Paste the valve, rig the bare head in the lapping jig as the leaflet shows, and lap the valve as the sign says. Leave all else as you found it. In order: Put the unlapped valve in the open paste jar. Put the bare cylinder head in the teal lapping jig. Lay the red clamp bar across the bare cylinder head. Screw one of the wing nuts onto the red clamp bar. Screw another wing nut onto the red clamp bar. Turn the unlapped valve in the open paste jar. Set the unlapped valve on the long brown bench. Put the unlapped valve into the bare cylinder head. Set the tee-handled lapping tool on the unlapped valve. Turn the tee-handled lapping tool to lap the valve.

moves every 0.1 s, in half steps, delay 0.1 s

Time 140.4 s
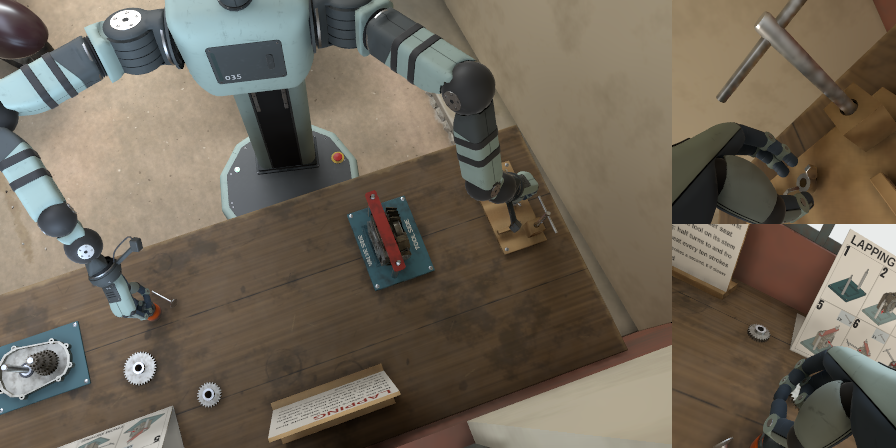C572 R392803303537593504510500401000t514533590i517542591m506537557r492535551e335730379 L600824367500600500413500451025t512480604i520442605m505442605r492466556e551718381

L500510502
hold
hold
L499500502
L499502502
L500504502
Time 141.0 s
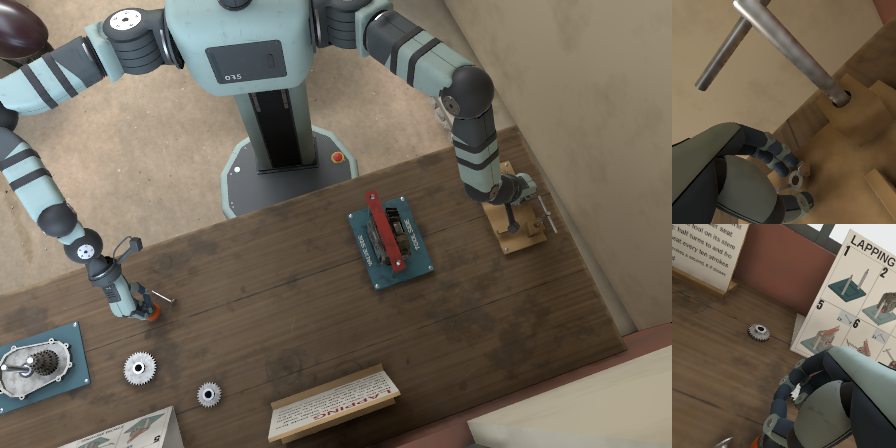C572 R391803303537593504510500401000t514533590i517542591m506537557r492535551e335730379 L600826367500600500413500451025t512480604i520442605m505442605r492466556e551721381

L500506500
L500506502
L499498502t501499500
Lt501494499i500503499m500503499r500500499
Lt501489498i499505499m500505499r500500497
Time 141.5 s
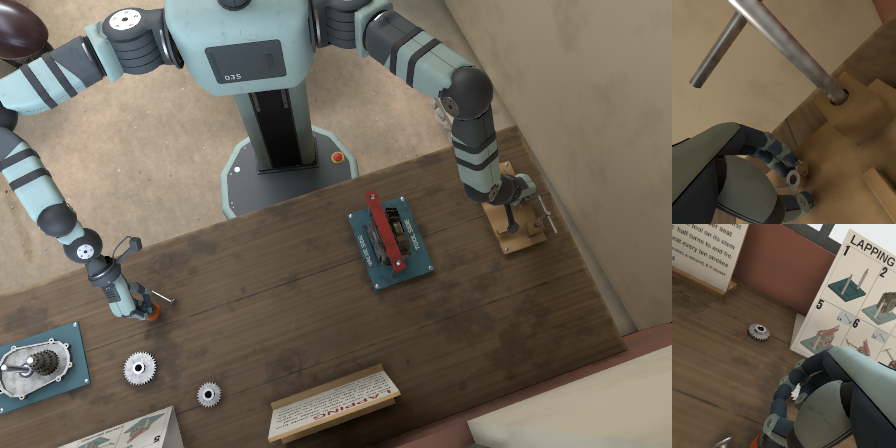C572 R391803303537593504510500401000t514533590i517542591m506537557r492535551e335730379 L600827367500600500413500451025t513479604i520442605m505442605r492466556e552722380

L500500502t501487497i499506499m500506498
Li499505499
Lt500493498i500505499m500504499r500500498
Lt500497500i500504500m500502500r500500498
Lt500498500i500503500r500500498
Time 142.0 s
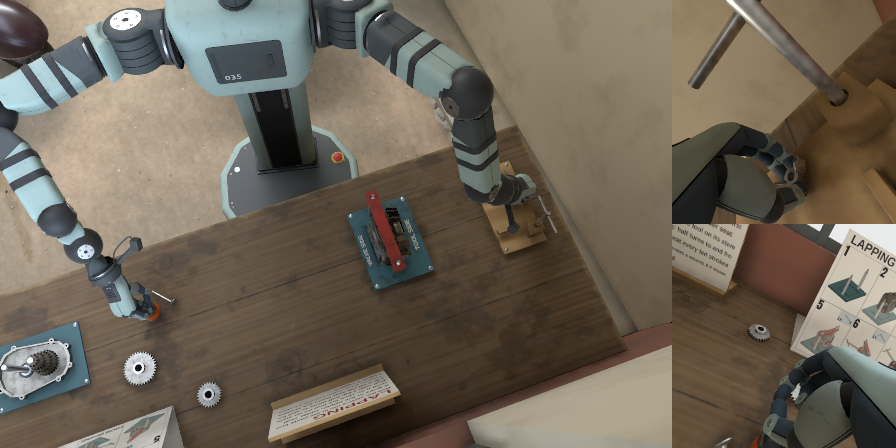C572 R391803303537593504510500401000t514533590i517542591m506537557r492535551e335730379 L600827367500600500413500451011t513470602i519446604m505447604r492466552e551722380

Lt500496499r500500498
Lt501493498i499504499m500504499r500500498
L499498502r500500498
L499490502i500505499r500499498
L499478502i500505499
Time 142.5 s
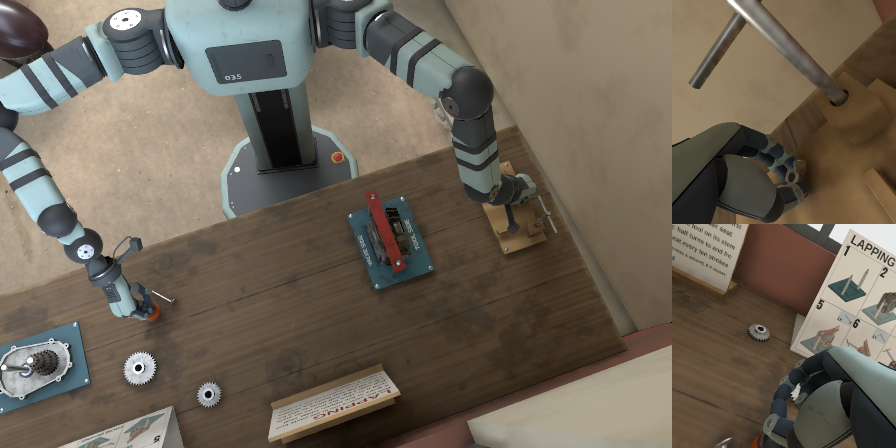C572 R391803303537593504510500401000t514533590i517542591m506537557r492535551e335730379 L600827367500600500413500451011t513471603i519447605m505448604r492466549e551722380

L500466502
L500460502t501493498m500504499r500499499
L500462502
L499468502
L499482502
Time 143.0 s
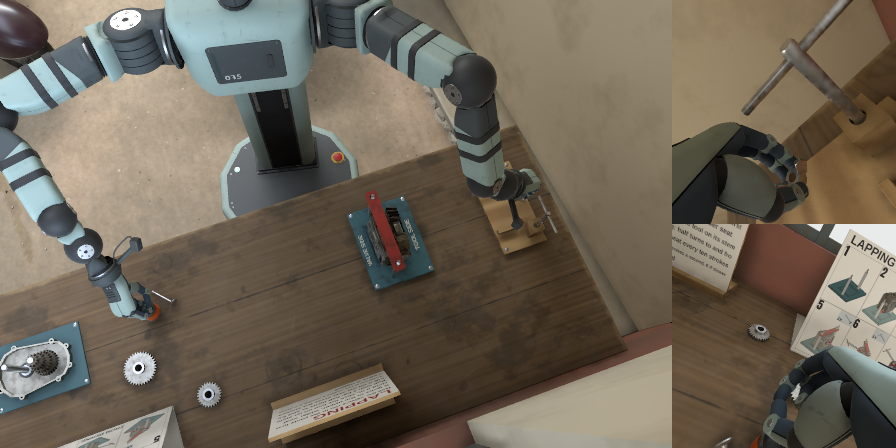C572 R391803303537593504510500401000t514533590i517542591m506537557r492535551e335730379 L600818367500600500413500451011t513471603i520447605m506448604r492465547e551715382

hold
L500498502
hold
L499498502
L489494499
L479490491
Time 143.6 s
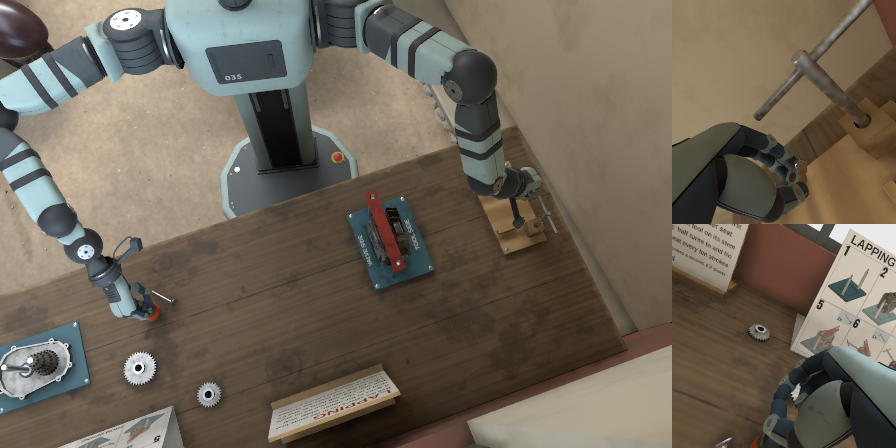C572 R392803303537593504510500401000t514533590i517542591m506537557r492535551e335730379 L599817367500600500413500451011t513471603i520448605m506448604r492465547e551713383

L458480480500502500500
L437472470500504500500
L422462461500506500500
L414458461502508500500
L412454460502512500500
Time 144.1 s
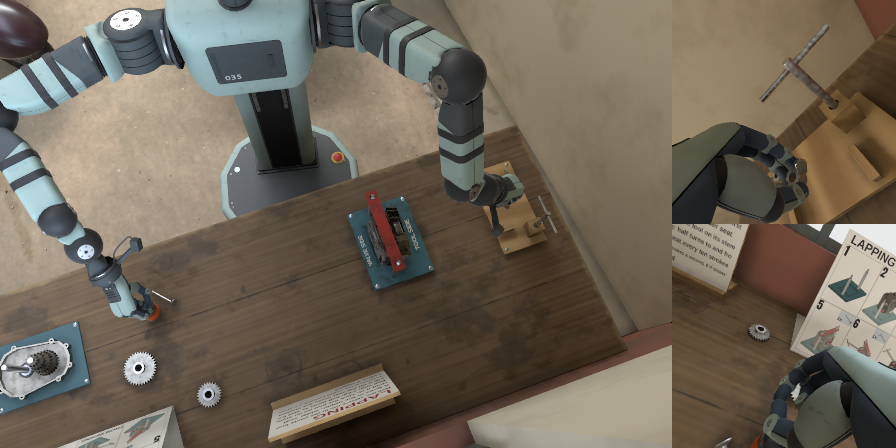C572 R392803303537593504510500401000t514533590i517542591m506537557r492535551e335730379 L586810359500600500411500454011t513471603i520448605m506448604r492465547e545708380

L412454460502514501500
L414454461500516502500
L416454459500516502500
L415454455499516502500
L416458453498516500500
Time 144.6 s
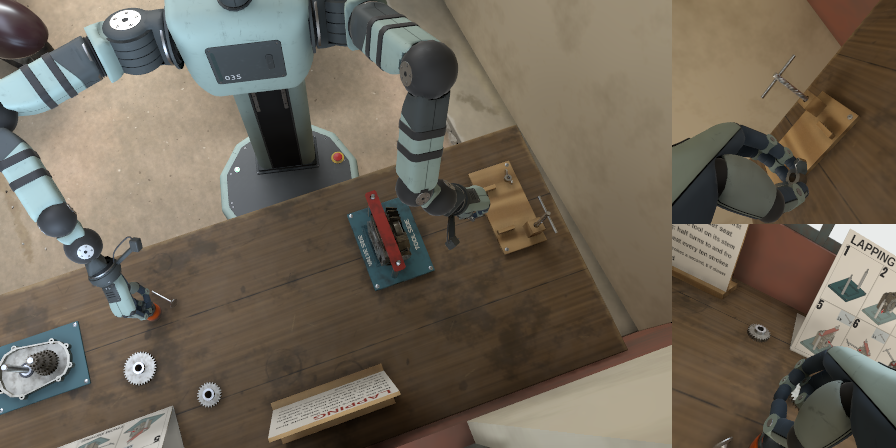C572 R391803303537593504510500401000t514533590i517542591m506537557r492535551e335730379 L563798348500600501406500466010t513471603i520448605m506448604r492465547e532697377

L418460450496516501500
L419460448497516503500
L421462445499514502500
L418468444498512500500
L418474442500510500500
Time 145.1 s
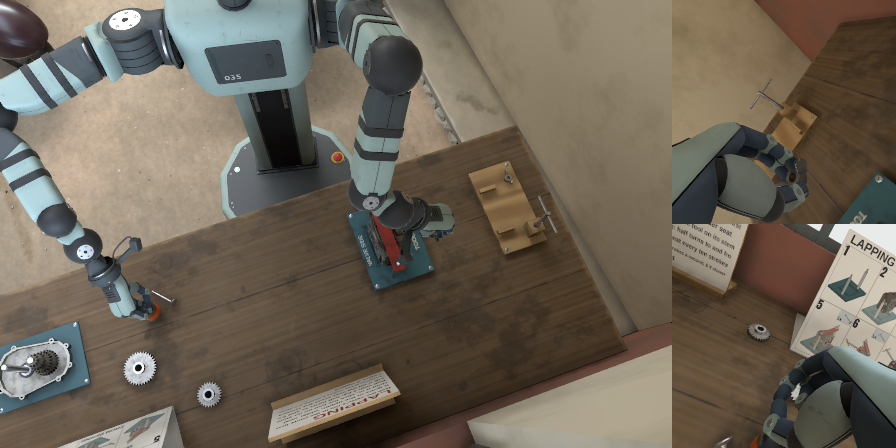C572 R391803303537593504510500401000t514533590i517542591m506537557r492535551e335730379 L541788334499600499402499479010t513471603i520448605m506448604r492465547e517691376

L423480445502508500500
L438494458502506500500
L458508471
L480518486500502500500
L497520497
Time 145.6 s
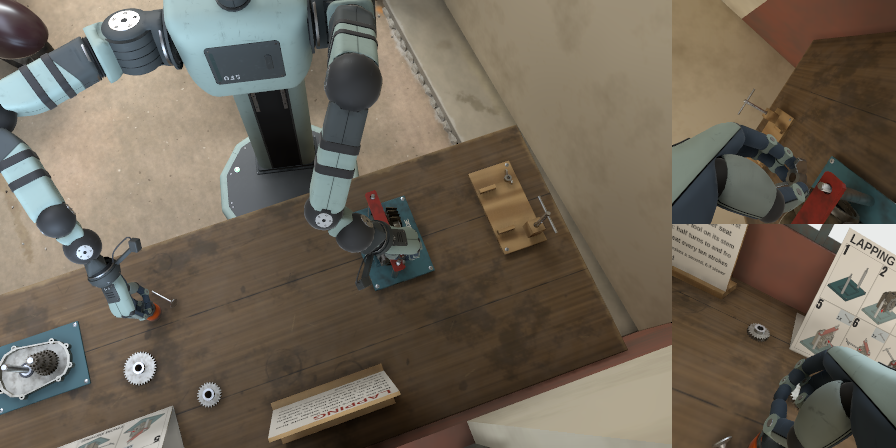C572 R391803303537593504510500401000t514533590i517542591m506537557r492535551e335730379 L525786323500600500401500485010t513471603i520448605m506448604r492465547e502695371

L503514503
hold
hold
hold
hold
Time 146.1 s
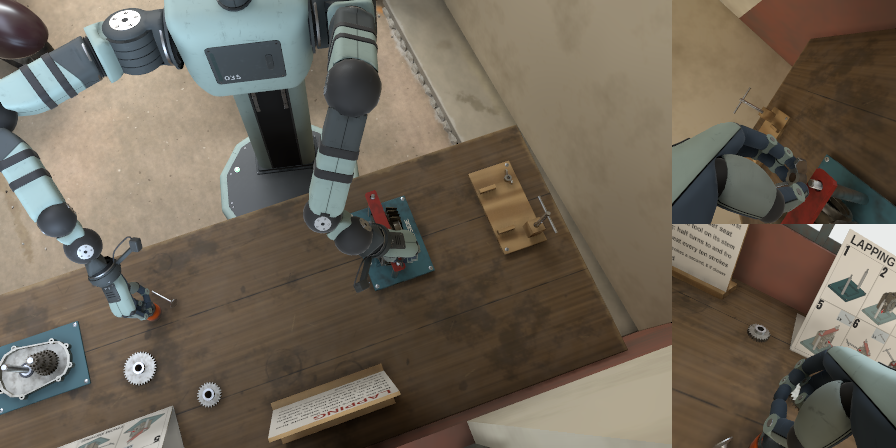C572 R391803303537593504510500401000t514533590i517542591m506537557r492535551e335730379 L525789323500600500401500485010t513471603i520448605m506448604r492465547e501697370

Lt502492497i499505498r500499499
L505500503
hold
L505500503
hold
hold
